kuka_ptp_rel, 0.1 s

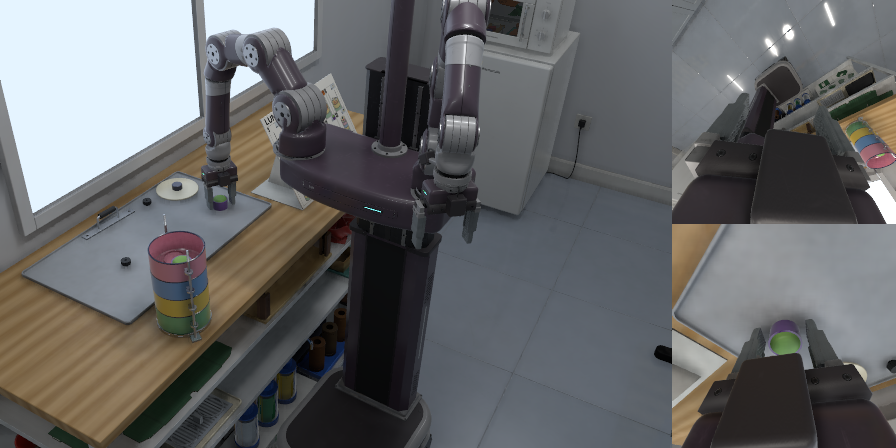R joints 104 47 47 80 3 6 -168, -19 -517 31, 1 0 -100, 87 -49 1, 60. L joints 24 -18 24 125 0 49 20, 268 282 388, 1 0 -100, 71 -71 0, 94. Torso joints 882. Base. Camera 1352 652 1174, -72 -41 -56, -51 86 4

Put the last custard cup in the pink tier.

R: PTP_REL {A1 -0.09, A2 0.11, A3 -0.21, A4 0.22, A5 -1.74, A6 -0.19, A7 1.81}
